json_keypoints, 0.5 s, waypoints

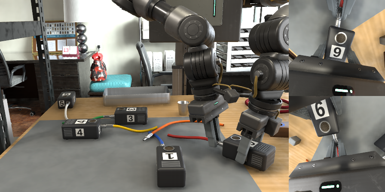R 557 81 30, 0 20 -98, 83 -54 -11, 10. L 592 159 21, -11 -17 -98, -84 55 0, 60. Base. Camera 1235 47 348, -94 -21 -28, -21 98 -3
{"right": {"points": [556.7, 56.6, 147.9, 544.8, 88.7, 32.0, 569.4, 72.8, 28.8]}, "left": {"points": [605.4, 179.8, 138.1, 558.9, 180.9, 20.5, 625.8, 137.5, 20.7]}, "base": [0.0, 0.0, 0.000]}

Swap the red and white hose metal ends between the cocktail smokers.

{"right": {"points": [558.0, 54.0, 159.4, 540.6, 88.9, 44.1, 574.6, 67.2, 39.5]}, "left": {"points": [607.5, 183.1, 150.9, 550.9, 190.8, 33.3, 637.9, 134.3, 33.5]}, "base": [0.1, 0.0, 0.000]}
